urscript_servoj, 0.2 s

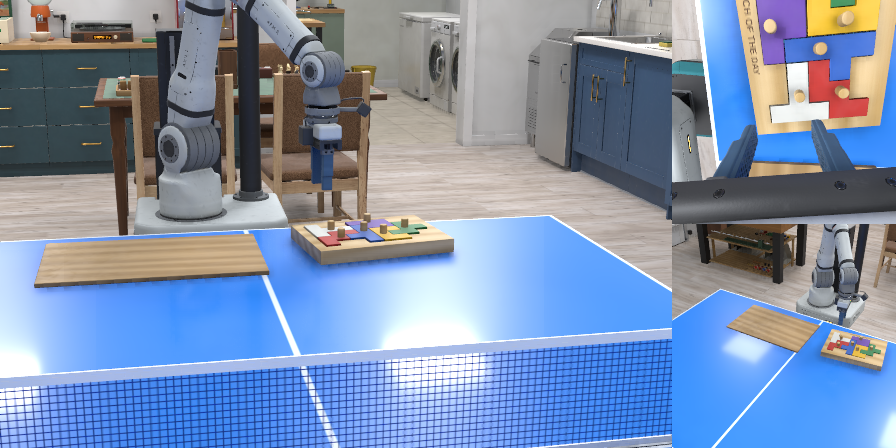R joints -39 8 119 0 54 -60, 378 260 150, 0 -1 -100, 98 17 0, 54. Torso joints 405. Camera 2318 -30 581, -95 16 -26, 16 99 0
servoj([-0.6878, 0.1364, 2.0730, -0.0059, 0.9367, -1.0548])
rq_move(130)
set_torso([0.405])

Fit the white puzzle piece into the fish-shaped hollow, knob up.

servoj([-0.6867, 0.0424, 2.1117, -0.0056, 0.9961, -1.0563])
rq_move(93)
